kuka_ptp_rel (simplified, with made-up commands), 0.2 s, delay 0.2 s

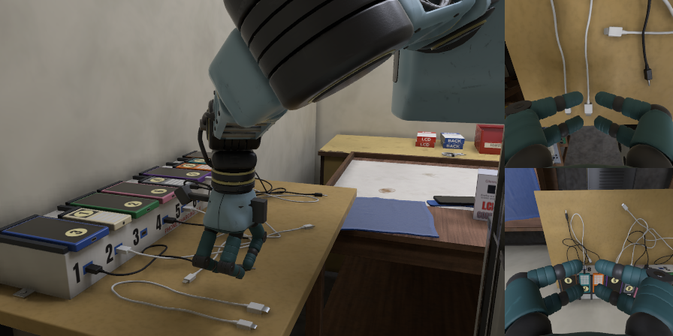R joints 78 61 -61 130 93 -106 -23, 375 -204 1126, 7 0 -100, 0 100 0, 13, tips 19 -14 109, 19 15 109, -19 15 109, -19 -14 109. L joints 61 78 -94 134 61 -71 149, 316 264 897, 3 0 -100, -4 -100 0, 13, tips 19 15 109, 19 -14 109, -19 -15 109, -19 15 109. Torso joints 780. Base. Camera 79 779 1199, 36 -90 -24, -93 -37 -1

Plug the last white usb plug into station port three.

R: GRIP(13.0)
L: PTP_REL {A1 0.03, A2 0.04, A3 0.06, A4 0.12, A5 0.04, A6 -0.08, A7 0.04}
L: GRIP(12.5)
